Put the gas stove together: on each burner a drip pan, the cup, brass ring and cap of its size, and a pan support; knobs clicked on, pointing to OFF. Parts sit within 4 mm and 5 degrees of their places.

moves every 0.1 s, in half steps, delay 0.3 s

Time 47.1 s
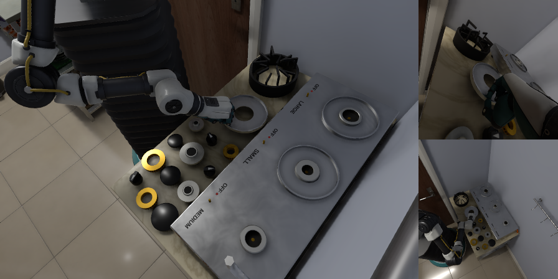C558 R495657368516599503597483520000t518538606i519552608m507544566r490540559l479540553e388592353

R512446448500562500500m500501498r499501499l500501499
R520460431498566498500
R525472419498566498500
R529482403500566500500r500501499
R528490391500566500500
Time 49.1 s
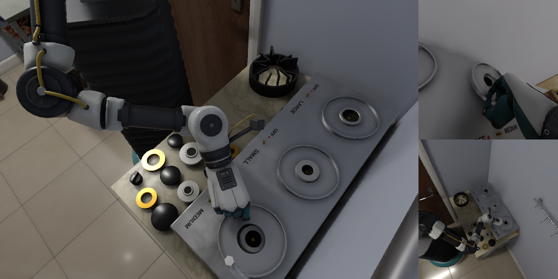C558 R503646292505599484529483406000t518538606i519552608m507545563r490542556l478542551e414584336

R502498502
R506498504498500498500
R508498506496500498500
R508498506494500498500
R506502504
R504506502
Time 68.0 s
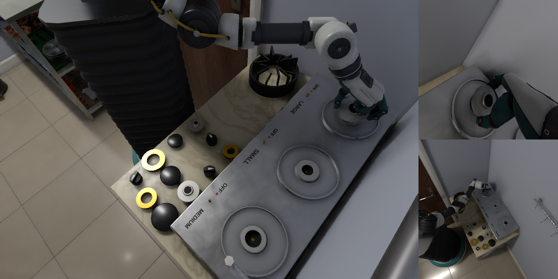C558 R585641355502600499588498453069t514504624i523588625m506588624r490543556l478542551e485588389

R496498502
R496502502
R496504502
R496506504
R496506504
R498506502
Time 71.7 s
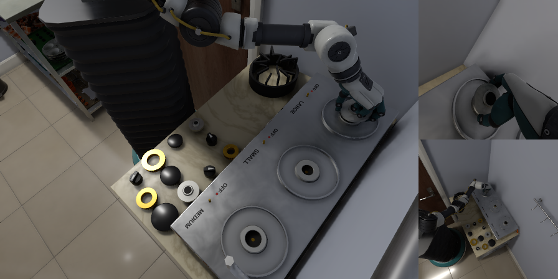C558 R586643356502600499588498453059t513509624i524586625m506581625r490543556l478542551e486587389

Rt500498500i500502500m500502500
Rt500497500i500504500m500504500
Rt500493500i500506500m500511500r500499501l500499501
Rt501485499i500520498m500520500r500500503l500500503
Rt502486500i499517499m500519500r500499504l500499504
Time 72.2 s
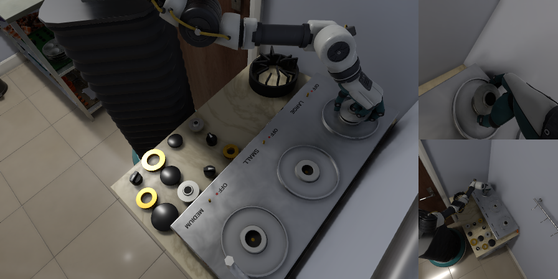C558 R586643356502600499588498453064t514506624i524588625m506583625r490543556l478542551e486587389

Ri499510499m500514500r500498507l501498506
Rt501495499m500506500
Rt500497499i500498501r500499505l500500502
Rr500500502l500500502
R496488502r500500502
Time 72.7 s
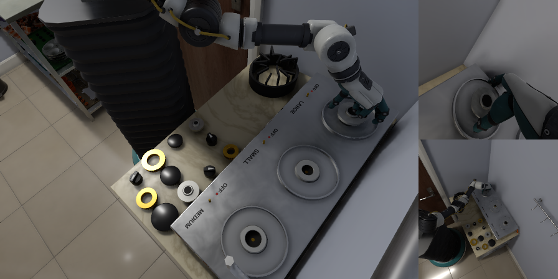C558 R586643356502600499588498453096t515490624i523607624m506606625r490540563l478540557e486587389

R496470502r500500501
R492450508l501499501
R487438524
R476430549
R463426573
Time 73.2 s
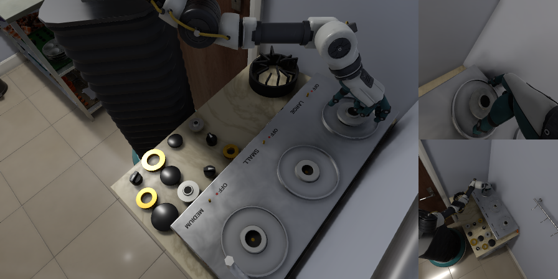C558 R585638356502600499588498453096t515488623i523605624m506606625r490540566l478539559e485588389

R457428586
R461442577
R470460555
R485482527
hold
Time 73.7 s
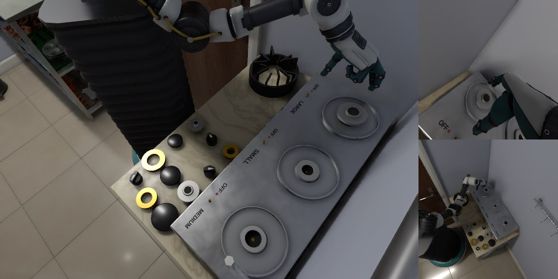C558 R577621373502600498588497453096t515488623i523605624m506606625r490540566l479539560e478596398

hold
hold
hold
hold
hold
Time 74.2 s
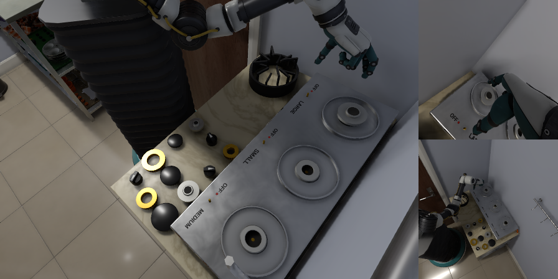C558 R575620376502600499588498453096t515488623i524605624m506606625r490540566l479539560e478597400

R498496504
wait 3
R474504501t500515501i500489501m500489500
R446514498t500517501i500488501m500488500
R414526495i500488500m500488500
R392532494i500497500m500495500
R378538492i500496500m500495500
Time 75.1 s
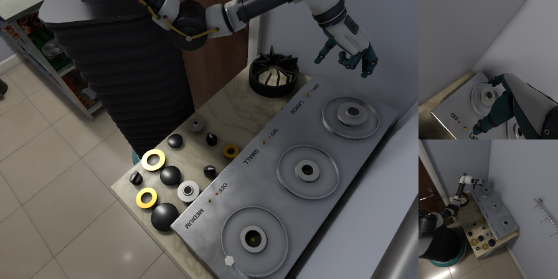C558 R572621376502600499588498453088t515496624i523598626m506600625r490540566l479539560e473600399

R376540492500500502500m500496500
R376540492
R378540492m500498500
R378540492
R378540492
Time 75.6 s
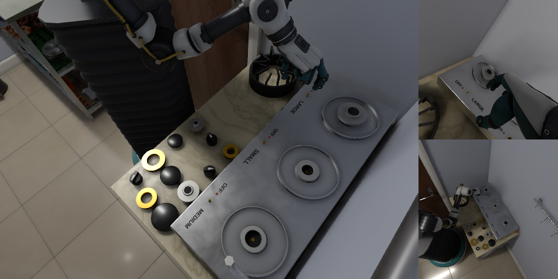C558 R544630374502600499588498453070t515505624i523589626m506590625r490540566l479539560e445614395

R378540492
R378540492
R378542492
R380542494
R382540494
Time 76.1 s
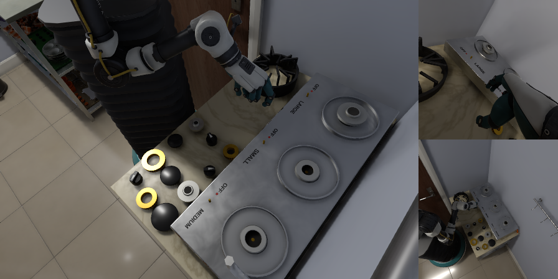C558 R512641371502600499588498453069t515505624i523589626m506588625r490540566l479539560e409615388

R386538494
R402534494
R424526495
R460514499
R488504502
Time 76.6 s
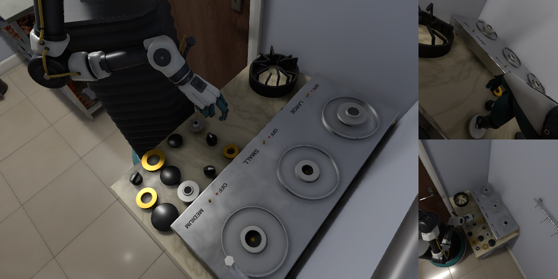C558 R480652369502600499588498453069t515505624i523589626m506588625r490540566l479539560e376600380

hold
hold
hold
hold
R504500500
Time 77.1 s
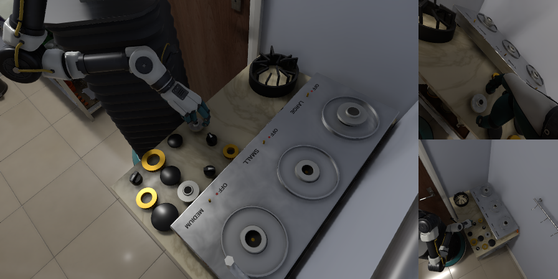C558 R473655368501600499588498453069t515505624i523589626m506588625r490540566l479539560e371596379

hold
hold
hold
R502520502502500500500t500505501i500497500m500496500
R504540502t500507501i500496500m500495500
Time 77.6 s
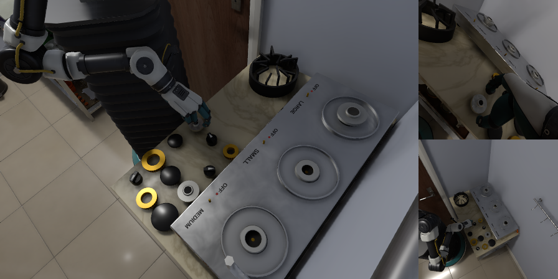C558 R473655368501600499588498453069t515505624i523589626m506588625r490540566l479539560e372596378

R502542502t500506500i500496500m500495500
R502530502i500496500m500496500
R502514502t500499500i501500500m500499500
Rt500504500i500497500m500497500r500500499l500500499
Rt500501500i500497500m500499500r499500500l500501500
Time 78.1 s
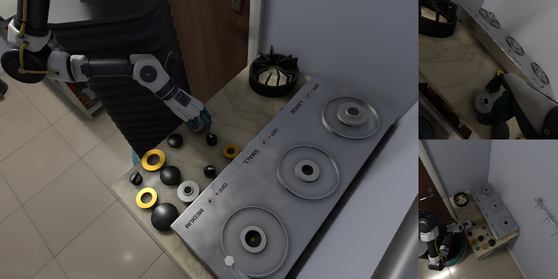C558 R473663368501600500588499453057t515512624i523584626m506583625r490540566l479539560e373598381

Rt500505500m500497500r500500499l500500499
Rt500499500m501500500r500500501l500500501
Rt500504500i500495500m500495500
Rt500504500m500495500
Ri500495500m500495500
Rt500499500i500495500m500499500r500500499l500500499
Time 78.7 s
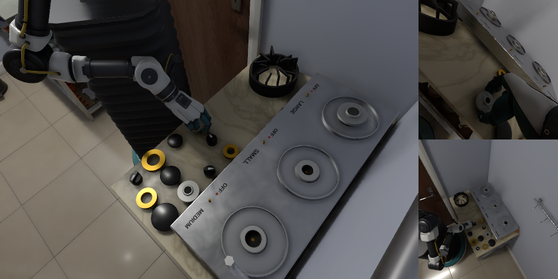C558 R473664368501600500588499453051t515514625i524581626m507580625r490540566l479539560e373598381

Rt500503499i500498499m500498499
Rt500510499i500497500m500496499r500500497l500500498
Rt501516498i499496499m500493498r500500497l501500497
Ri499494499r500500497
R502492502t501515498i499492499m500491498r500500497l501501497
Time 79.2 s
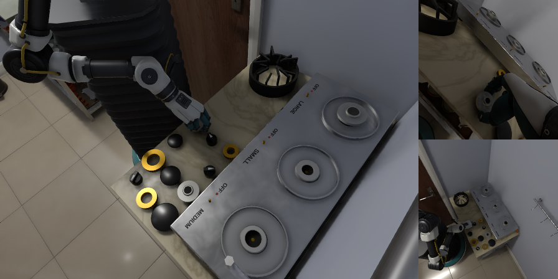C558 R473664368501600500588499453045t515515624i524576625m506576625r490540565l478539559e373598381

R502480502r500500497
R512466496500504500500r500500497l501501498
R531456483500510500500r500500497l500500498
R557446468500516500500
R580438453498522500500r500501497l500500498
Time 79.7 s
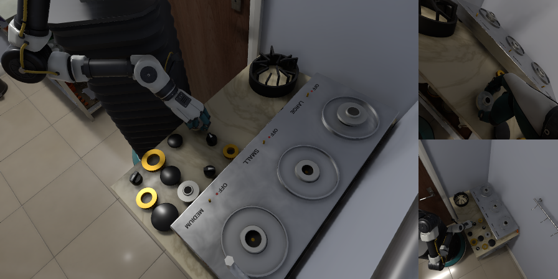C558 R474660367502600500588499452044t516517625i524575626m507575625r490540561l479540555e373597379

R594438445498526502500
R600440442500528502500
R602446438500530500500m499493498r500501499l500501499
R602452436498530500500
R604458432498528500500
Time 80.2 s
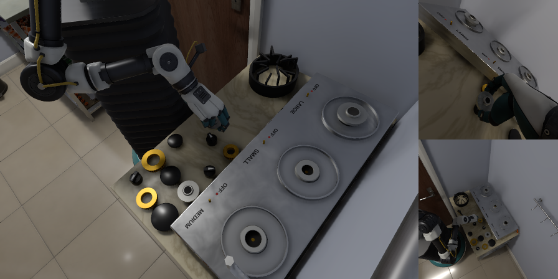C558 R497645353501600500575499433044t516516625i524575626m507575625r490541557l479540552e395603363

R606466430498528500500r499501499l500501499
R605476426498532500500
R605486426498532500500
R599496428498532500500
R594504431498530500500
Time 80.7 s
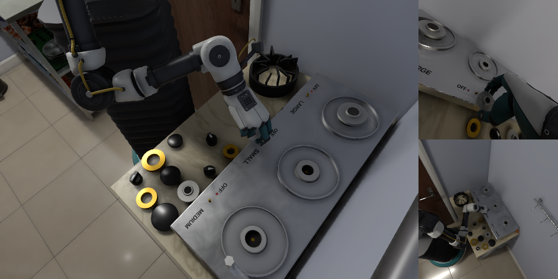C558 R521637336501600499556499417044t516517625i523575626m506575625r490542556l478542551e428606360

R586510435498528498500
R570514445498524498500
R551514460498518498500
R525508481
R506502496498502500500
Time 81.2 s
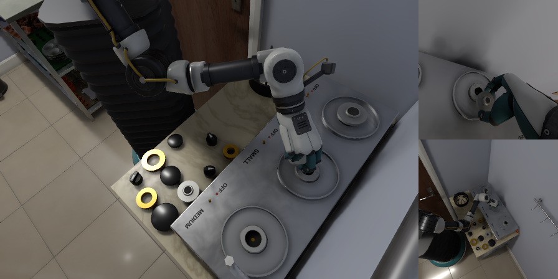C558 R544638318500600499533500405044t516517625i523575626m506575625r490542556l478542551e459600366

R498498502498500500500t500516497m501493498r500501500
hold
hold
hold
R496498502
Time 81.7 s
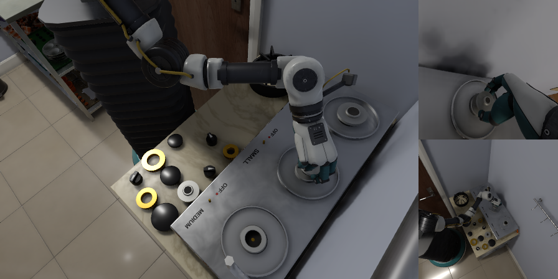C558 R548640315500600499529499404043t515517624i524575626m507575625r490543556l478542551e465598368

R494496502
hold
hold
hold
R498496504
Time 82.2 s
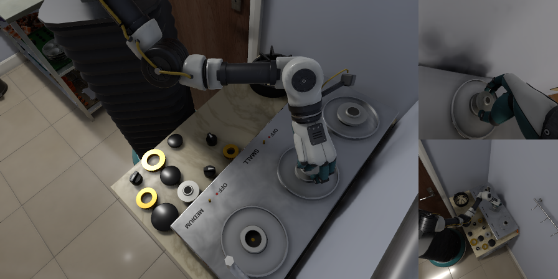C558 R548640315500600498529499404043t515517624i524575626m507576625r490543556l478542551e464598368

R496498504
R496502504
R496504504
R498506504
R498506502
R498508502
R498508502
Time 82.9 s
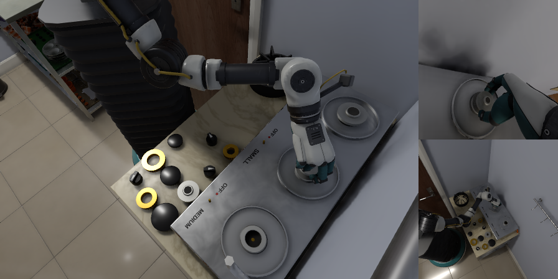C558 R547641316500600498529499404043t515517624i524575626m507576625r490543556l478542551e464599368

R498508502
R498506502
R498502502
hold
hold
